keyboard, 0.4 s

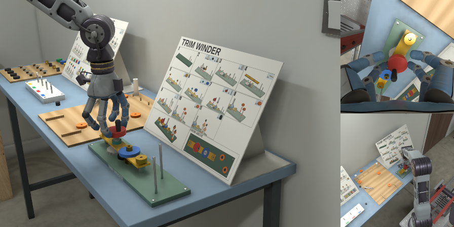R -178 436 1083, 3 100 -1, 49 0 87, 50, tips 18 -33 132, 18 33 132, -18 31 148, -18 -31 148. Base. Camera 1335, -2 35 94, 100 4 0

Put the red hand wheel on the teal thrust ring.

> f9 w1
